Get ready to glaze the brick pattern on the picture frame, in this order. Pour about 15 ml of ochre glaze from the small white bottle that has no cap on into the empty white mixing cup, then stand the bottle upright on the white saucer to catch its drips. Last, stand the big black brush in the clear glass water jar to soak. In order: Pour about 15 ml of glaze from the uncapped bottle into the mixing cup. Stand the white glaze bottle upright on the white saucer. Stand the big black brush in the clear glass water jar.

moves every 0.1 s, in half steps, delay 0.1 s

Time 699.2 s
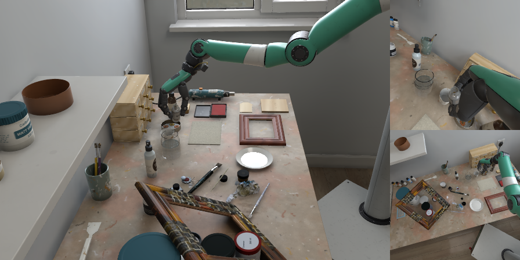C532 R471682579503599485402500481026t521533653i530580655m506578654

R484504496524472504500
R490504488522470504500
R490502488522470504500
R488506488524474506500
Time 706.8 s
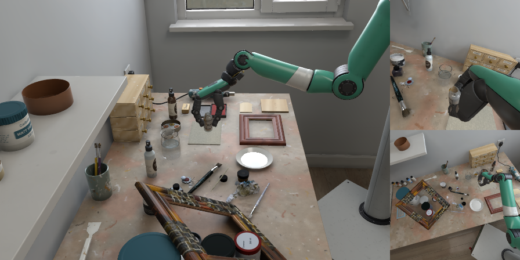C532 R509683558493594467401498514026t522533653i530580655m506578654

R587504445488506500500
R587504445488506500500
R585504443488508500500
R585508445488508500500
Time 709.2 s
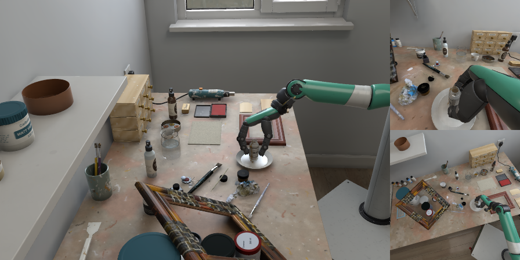C532 R545699534487587453404500527035t521528653i530584655m505583654

hold
hold
hold
R500494504
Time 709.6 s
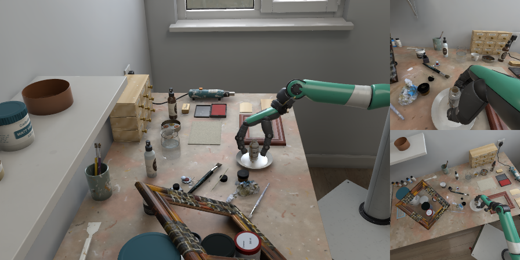C532 R545699534487587453404500527048t521523653i530592655m505592654

R502474512
R506452522
R511432530
R511422536
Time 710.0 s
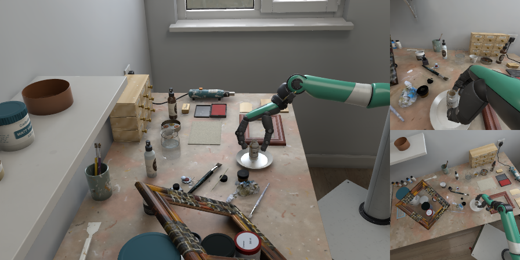C532 R546692538487587453404500527048t521523653i530592655m505592654

R509420534
R506424528
R504440520
R502460514
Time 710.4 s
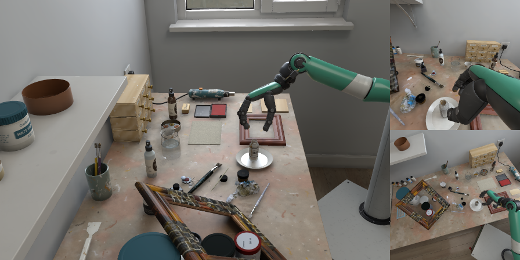C532 R548676544487587453404500527048t521523653i530592655m505592654

R500482508
R500496502
hold
hold
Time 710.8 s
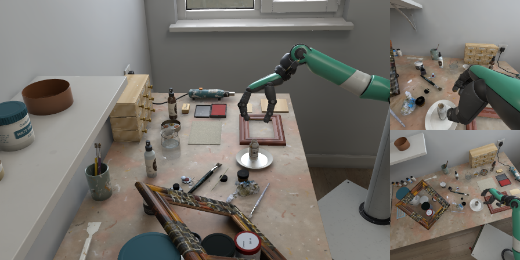C532 R548671546487587453404500527048t521523653i530592655m505592654

Ri500501500
Rt500495501i499508501m501493496
Rt500482502i496520502m501478482
Rt500472500i493528499m502466459
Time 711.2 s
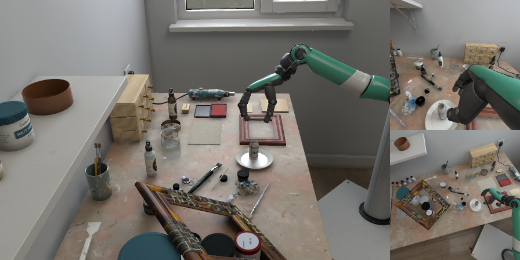C532 R548671546487587453404500527050t521522654i530594655m506590653

Rt500470498i493526497m502471452
Rt500479497i495517496m502486461
Ri498508498m501497484
Rm500499493
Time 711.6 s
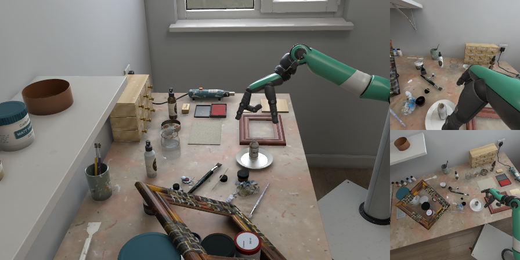C532 R548671546487587453404500527083t521488652i522627653m508554598

Rm500500496
R496500496502500500500t500503501i500496501
R482502484508502498500t500509502i500491502
R465504469514506494500t500511501i500486501
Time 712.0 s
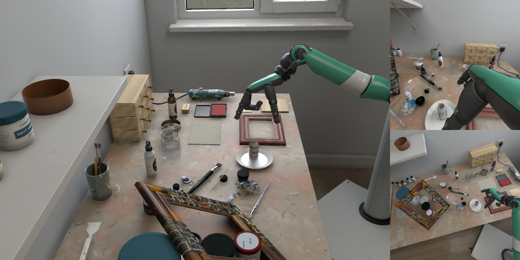C532 R548671545487588454404500527084t521487652i521628653m508554594

R447504453520510490500t500512500i500486500
R435506441526510488500t500510500i500489500
R429508435528512488500t500511500i500489497
R429508433528512488500t500511499i501487490
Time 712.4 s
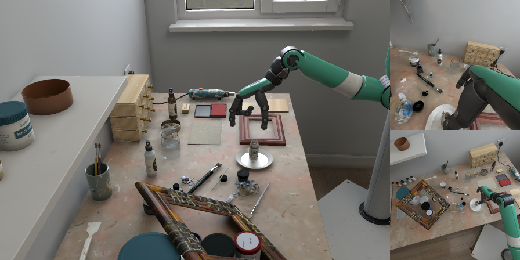C532 R537673536492594468406503533061t521501653i522611654m508554593

R427508433528512488500t500511494i502487484
R427508433530512487500t502511487i503489484
R427508433530512487500t502510484i502490491
R427508433528512488500t502507486i502490496
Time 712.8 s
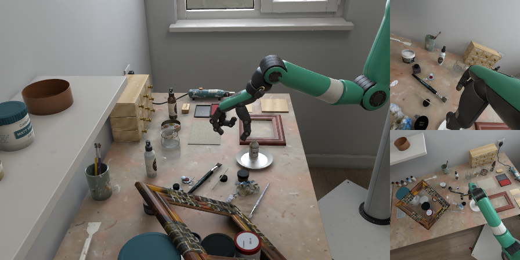C532 R521676522500599490410504543037t522516648i524593639m508554593

R427508435528512488500t501510492i501494500
R427510437528512488500t501512496i501495500
R433514441526510488500t500510499
R441520447524510490500t500496501i500498499
